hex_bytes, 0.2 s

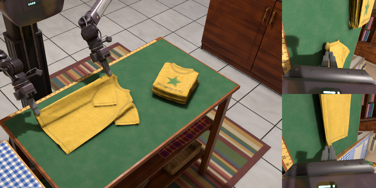R -381 1059 975, 46 75 -48, 53 -66 -54, 3. L -96 1060 1251, 46 75 -47, 52 -66 -54, 3. Base. Camera 1121, 4 69 72, 100 -6 0

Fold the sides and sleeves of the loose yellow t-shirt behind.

7FB7238017E28087FCFFF7FD7247E97F5801805FFF800800800
